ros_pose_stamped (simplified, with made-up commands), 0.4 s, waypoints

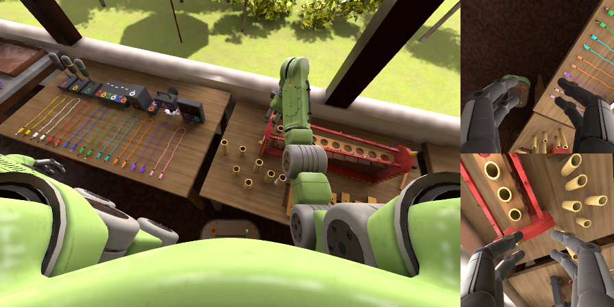R 593 -208 311, 2 2 -100, -78 63 -1, 44, tips 18 -30 147, 18 30 146, -18 30 146, -18 -30 146. L 259 600 387, 0 0 -100, 99 15 0, 64, tips 18 40 147, 18 -39 146, -18 -39 146, -18 40 146. Base. Head 0 63. Camera 96 1 927, 45 0 -89, 0 -100 0
right_pose: {position: {x: 0.5928, y: -0.2075, z: 0.3111}, orientation: {x: -0.430, y: 0.903, z: 0.003, w: 0.014}}
right_gripper: {position: 0.0442}
right_thumb: {thumb_x: 0.0184, thumb_y: -0.0300, thumb_z: 0.1466}
right_index: {index_x: 0.0184, index_y: 0.0302, index_z: 0.1464}
right_middle: {middle_x: -0.0184, middle_y: 0.0300, middle_z: 0.1464}
right_ring: {ring_x: -0.0184, ring_y: -0.0300, ring_z: 0.1463}
left_pose: {position: {x: 0.2592, y: 0.6000, z: 0.3867}, orientation: {x: -0.653, y: -0.757, z: -0.001, w: 0.001}}
left_gripper: {position: 0.0639}
left_thumb: {thumb_x: 0.0184, thumb_y: 0.0405, thumb_z: 0.1466}
left_index: {index_x: 0.0184, index_y: -0.0395, index_z: 0.1465}
left_middle: {middle_x: -0.0184, middle_y: -0.0395, middle_z: 0.1465}
left_ring: {ring_x: -0.0184, ring_y: 0.0396, ring_z: 0.1465}
base: {forward: 0.0000, left: 0.0000, turn_left: 0.000}
head: {pan: 0.000, tilt: 1.099}

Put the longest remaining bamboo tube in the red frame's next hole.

right_pose: {position: {x: 0.5628, y: -0.1175, z: 0.2811}, orientation: {x: -0.209, y: 0.978, z: 0.005, w: 0.005}}
right_gripper: {position: 0.0441}
right_thumb: {thumb_x: 0.0187, thumb_y: -0.0299, thumb_z: 0.1465}
right_index: {index_x: 0.0184, index_y: 0.0309, index_z: 0.1463}
right_middle: {middle_x: -0.0184, middle_y: 0.0301, middle_z: 0.1464}
right_ring: {ring_x: -0.0184, ring_y: -0.0299, ring_z: 0.1463}
left_pose: {position: {x: 0.2594, y: 0.6004, z: 0.3865}, orientation: {x: -0.653, y: -0.757, z: -0.001, w: 0.001}}
left_gripper: {position: 0.0641}
left_thumb: {thumb_x: 0.0184, thumb_y: 0.0409, thumb_z: 0.1468}
left_index: {index_x: 0.0184, index_y: -0.0395, index_z: 0.1469}
left_middle: {middle_x: -0.0184, middle_y: -0.0395, middle_z: 0.1469}
left_ring: {ring_x: -0.0184, ring_y: 0.0396, ring_z: 0.1469}
base: {forward: -0.0006, left: -0.0003, turn_left: 0.000}
